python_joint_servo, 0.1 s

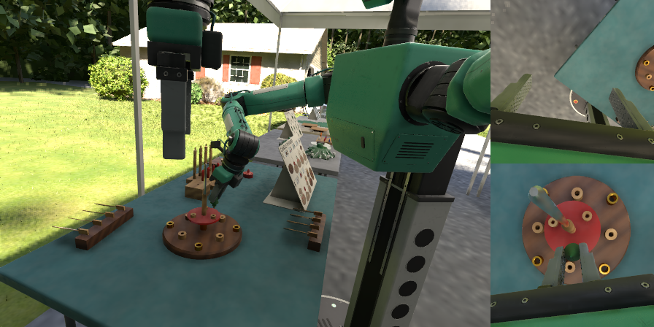R joints 74 25 -101 113 50 -95 130, 512 -86 155, 34 -24 -91, -61 -79 -1, 20. L joints 114 58 -101 96 103 -97 38, 589 371 449, 0 0 -100, 0 -100 0, 110. Torso joints 701. Base. Camera 564 685 515, -17 -94 -30, -98 15 8
right.servo_j([1.292, 0.434, -1.756, 1.973, 0.869, -1.664, 2.264])
right.gripper.move(0.020)
left.servo_j([1.981, 1.009, -1.769, 1.676, 1.800, -1.697, 0.661])
left.gripper.move(0.110)
torso.move(0.701)
base.move(0.000, 0.000, 0.000)

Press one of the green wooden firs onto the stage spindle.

right.servo_j([1.275, 0.427, -1.772, 1.950, 0.845, -1.640, 2.266])
right.gripper.move(0.000)
left.servo_j([1.982, 1.009, -1.769, 1.677, 1.801, -1.697, 0.662])
